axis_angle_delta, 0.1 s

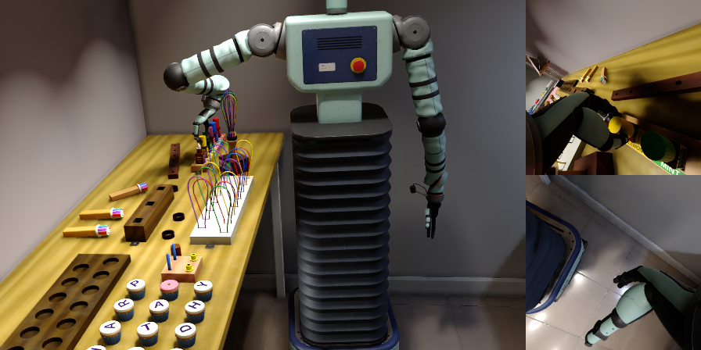R 55 -335 555, -67 24 -70, 64 -27 -72, 81, tips 13 -10 103, 18 89 104, 3 90 105. L 176 493 920, 0 0 -100, 81 -58 0, 23, tips 12 -21 104, 20 -56 106, 6 -55 105. Base. Camera -1878 158 1588, 93 5 -37, 3 -100 -6

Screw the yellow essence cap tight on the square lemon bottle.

right position: 0.0 0.0 0.0; rotation: -0.49 -0.87 0.02 0.1; thumb: 0.0 0.0 0.0; index: 0.0 0.0 0.0; middle: 0.0 0.0 0.0
left position: 0.0 0.0 0.0; rotation: 0.00 0.00 1.00 20.0; gripper: 3.1; thumb: 0.1 0.5 0.0; index: 0.0 -0.6 0.0; middle: 0.0 -0.6 0.0
base: 0.0 0.0 0.0
